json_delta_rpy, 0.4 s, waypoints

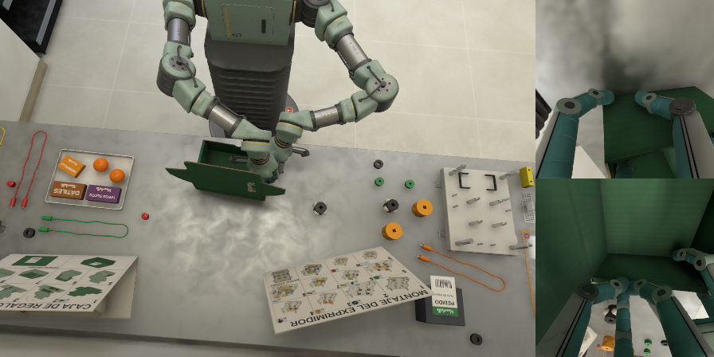R 582 94 95, 15 13 -98, -82 57 -4, 0, tips 0 -2 144, -1 8 143, -9 2 148. L 502 112 30, 19 -20 -96, 90 42 9, 33, tips 0 24 147, 22 -12 146, -21 -12 147. Base. Camera 912 103 1149, -30 0 -95, -7 100 2

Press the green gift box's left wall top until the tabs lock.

{"right": {"position": {"x": -1.5, "y": 4.5, "z": -1.8}, "rotation": {"roll": -0.5, "pitch": 0.9, "yaw": 0.2}, "grip": 0.23, "thumb": {"thumb_x": 0.0, "thumb_y": 20.3, "thumb_z": -14.0}, "index": {"index_x": -21.5, "index_y": -21.0, "index_z": -21.7}, "middle": {"middle_x": 32.8, "middle_y": -16.2, "middle_z": -27.0}}, "left": {"position": {"x": 1.2, "y": 0.5, "z": 0.0}, "rotation": {"roll": -0.6, "pitch": 0.0, "yaw": 0.0}, "index": {"index_x": 0.7, "index_y": -0.7, "index_z": 0.2}, "middle": {"middle_x": 0.2, "middle_y": 0.0, "middle_z": 0.0}}, "base": {"forward": 0.2, "left": 0.0, "turn_left": 0.0}}
